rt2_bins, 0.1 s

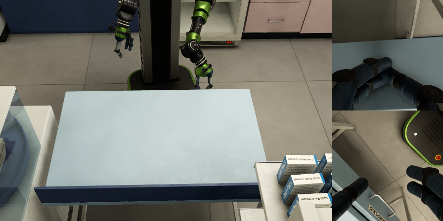R 314 -271 231, 0 1 -100, -74 68 1, 49, tips 0 -34 146, 12 32 147, -12 32 147. L 530 93 62, 55 -12 -83, 33 94 8, 0, tips 0 0 143, 12 -3 147, -12 -7 146. Base. Camera 1758 -389 1433, -64 15 -76, 22 97 0

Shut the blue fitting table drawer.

0 128 128 128 128 128 128 157 128 128 128 128 128 128 128 128 128 131 127 128 127 128 128 254 128 128 128 128 128 128 128 128 128 128 128 128
